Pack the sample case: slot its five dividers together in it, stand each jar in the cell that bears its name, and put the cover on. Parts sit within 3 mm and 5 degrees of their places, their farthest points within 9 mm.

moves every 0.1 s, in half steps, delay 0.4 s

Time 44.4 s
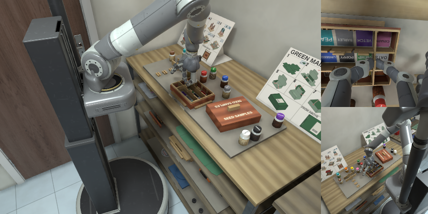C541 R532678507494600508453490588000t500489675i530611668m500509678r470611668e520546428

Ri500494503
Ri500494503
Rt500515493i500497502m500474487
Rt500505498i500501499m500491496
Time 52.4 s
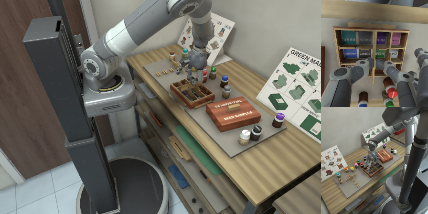C541 R538667496490599507454489588000t500488676i530596676m500510678r470594676e514541417

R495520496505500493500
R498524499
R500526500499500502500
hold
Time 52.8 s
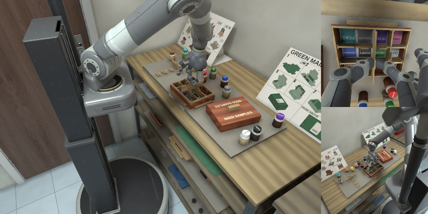C541 R538670496495599509453489588000t500489676i530596676m500510678r470594676e513540418

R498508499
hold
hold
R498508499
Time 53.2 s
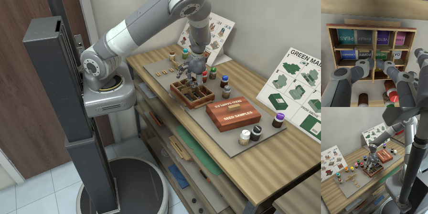C541 R538673497495599510453489588000t500489676i530596676m500510678r470594676e515542418

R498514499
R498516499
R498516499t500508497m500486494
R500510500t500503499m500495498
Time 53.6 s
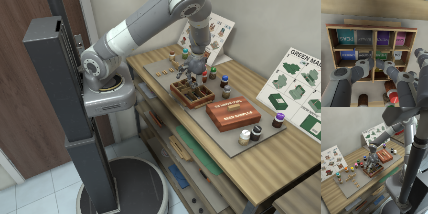C541 R538674497495599510453489588000t500489676i530596676m500510678r470594676e515542418

R500504500t500499500m500501500
Rt500498500m500502500
Rt500497500m500503500
Rt500496500m500503500
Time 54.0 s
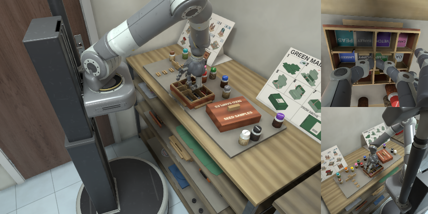C541 R538677496495599510453489588000t500488676i530596676m500510678r470594676e516544419

Rt500494500i500514492m500505500r500514493
Ri500517490r500517491
Ri500516490r500517490
R500498500i500516489r500516489
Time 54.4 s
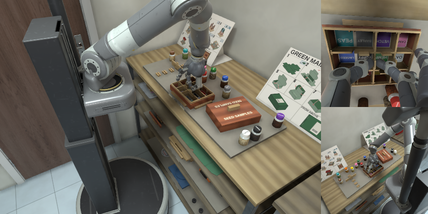C541 R538677496495599510453489588005t500485676i530596676m500514678r470594676e516544419

R500484500i500513490r500514490
R499468502500498500500r500510492e487488489
R496452516500490500500i500503497e485486494
R493446534500480500500i500505496e488486508
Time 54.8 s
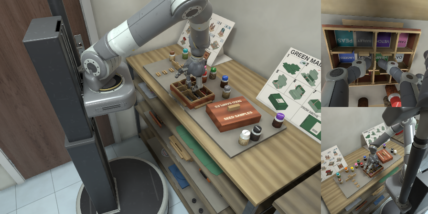C541 R538677496495599510453489588014t500481676i530615665m500518678r470614665e516544419

R487462560500462500500e510502530
R481486581500446500500i500504496r500501499e531522553
R481498593500440500500i500501499e539532569
R482500596500438500500e537534575
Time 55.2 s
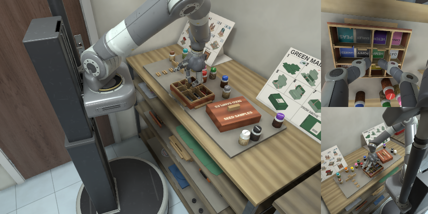C541 R537666502494599509443489582014t500480676i530623659m500518678r470624658e513540418

R480500595500438500500e531534581
R478500594501438498500e525534583
R477500596501440498500e518532585
R480500595501440498500e513532589
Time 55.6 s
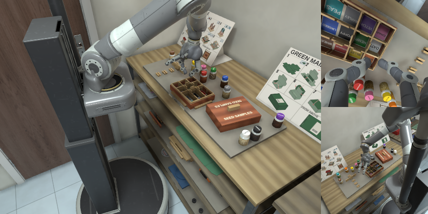C541 R533665520491599506415489552014t500480676i530625657m500518678r470625657e521546432

R480500595500438500500e505532590
R480500595500438500500e498532592
R479500593501440498500e491532589
R479500586501446498500
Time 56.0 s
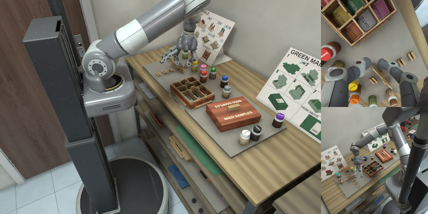C541 R527665543489599500401489501014t500480676i530625657m500518678r470625657e525554452

R486506559501462498500
R492512531503478499500
R497508512
hold
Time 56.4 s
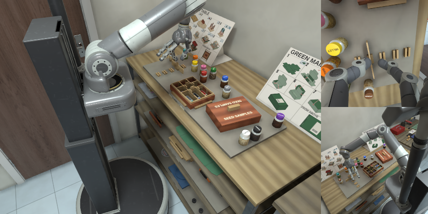C541 R523665563490599495409489459014t500480676i530625657m500518678r470625657e523561472

R500500500500500500500
hold
hold
R503514499
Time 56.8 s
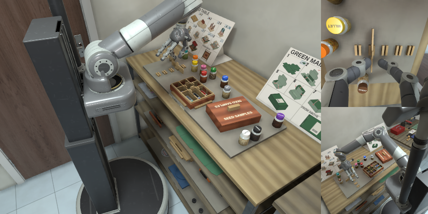C541 R522667566491599495412490453014t500480676i530625657m500518678r470625657e523563477

R503528499
R503536499
R501538498t500505500m500495500
R501534498t500506500m500494500
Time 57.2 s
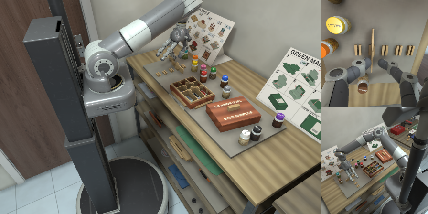C541 R523669565491599495412490453014t500480676i530625657m500518678r470625657e523564477

R500526500m500494500
R500514500t500506500m500494500
Rt500506500m500494500
Rt500502499m500496498
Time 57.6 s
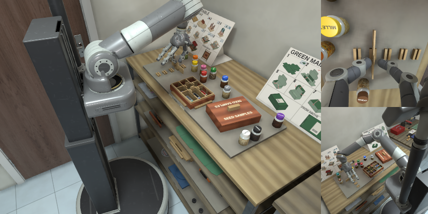C541 R523676565491599495412489453008t500483676i530625657m500514679r470625657e524568478

Rt500505497i500496504m500489495r500495504
Rt500509495i500493506m500483491r500493506
Rt500511494i500493506m500482491r500493506
R500496500t500511495i500492506r500492506
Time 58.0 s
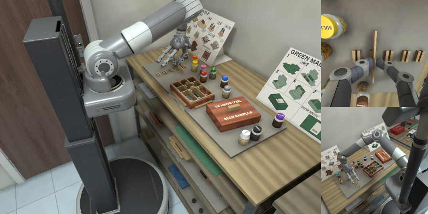C541 R523678565491599495412490453000t500487676i530625657m500511679r470625657e524569479

R500484500i500492506r500492506e502496494
R500466500i500492506r500492506
R501446498i500492505r500492505
R499430497i500492505r500492505
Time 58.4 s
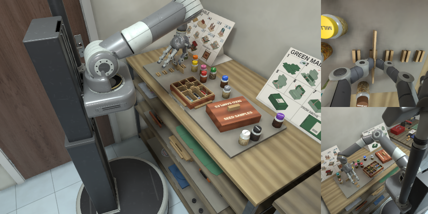C541 R523678565491599495412490453000t500488675i530617663m500510678r470617663e524569479

R501428487500504500500i500493504r500492505
R507438471500512500500i500493504r500492505
R516460442497532501500e504468439
R522482416497550501500i500495502
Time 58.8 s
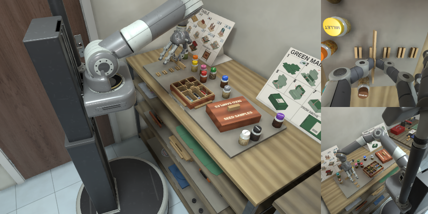C541 R523664565491599496412490454000t500488675i530606671m500510678r470606671e523563476

R525494403497556501500
R524498400497556503500i500496501
R526500401497556503500i500496502e497474409
R528500401497556501500e491474408
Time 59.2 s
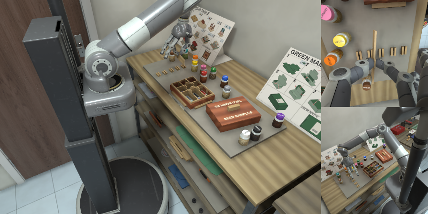C541 R526657553490599497404490475000t500488675i530600674m500510678r470599675e523554463

R526500401497556501500e482472414
R524500400497556501500e476472418
R524500400497556501500
R527500399497556501500
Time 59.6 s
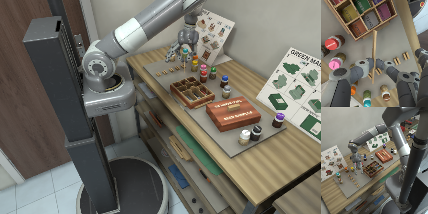C541 R532657531489599500402489519000t500488675i530595676m500510678r470599675e521547443

R526500401497556501500
R525500403497556503500
R523508408497552503500e469484443
R521518420497546501500e476492452
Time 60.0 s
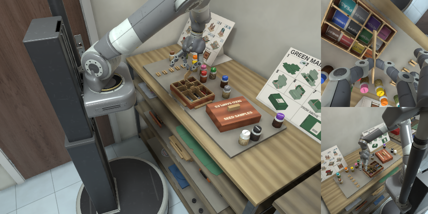C541 R537657509489599504420489559000t500488675i530594677m500510678r470599675e515540425

R513526449498528499500e491502475
R505530481
R501520496
R500506500
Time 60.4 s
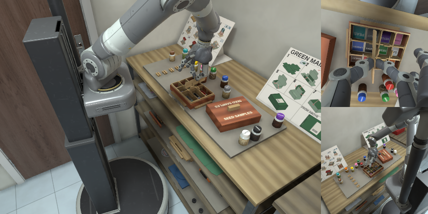C541 R543660487490599507452489587000t500488675i530594677m500510678r470599675e508537412

hold
hold
hold
hold
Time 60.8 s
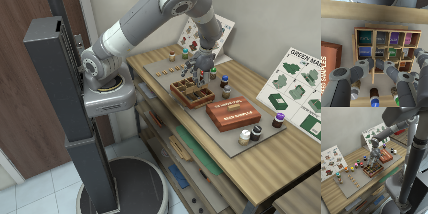C541 R543663486491599507453490588000t500488675i530594677m500510678r470599675e508538411

R500510500502502501500
R499518502
R499518502502500501500
R502514501502500501500
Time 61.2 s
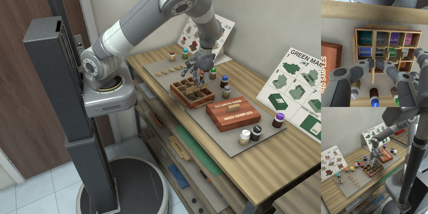C541 R543663486491599507453490588000t500488675i530594677m500510678r470599675e508538411

R506508502
R507504503
R503504503501500496500
R498508499503500493500
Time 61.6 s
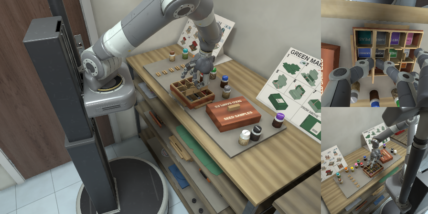C541 R543667486490599508454488588000t500488675i530594677m500510678r470599675e510540411

R495514496503500493500
R495520496504500495500
R498524499
R498526499500500500500
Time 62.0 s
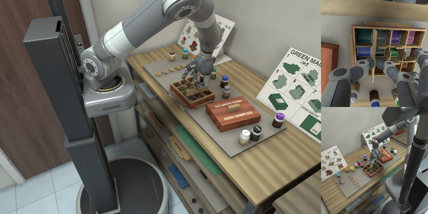C541 R544669486493599510454488588000t500488675i530594677m500510678r470599675e510540411

R499518502
hold
hold
hold
